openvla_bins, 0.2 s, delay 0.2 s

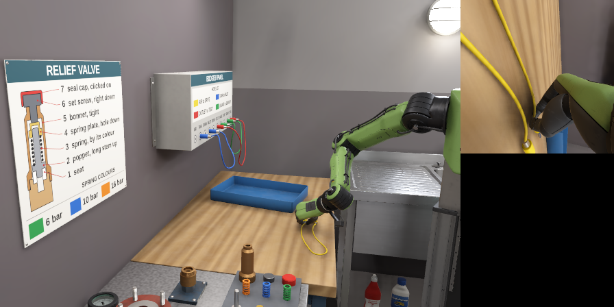R 283 260 1530, 10 52 85, -99 0 12, 0, tips 15 37 124, 16 56 126, 7 44 68, -10 40 60. Base. Camera 599, 1 -98 -22

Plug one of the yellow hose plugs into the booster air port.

128 122 127 128 127 132 0 128 128 128 128 128 128 128 128 127 128 128 128 128 128 128
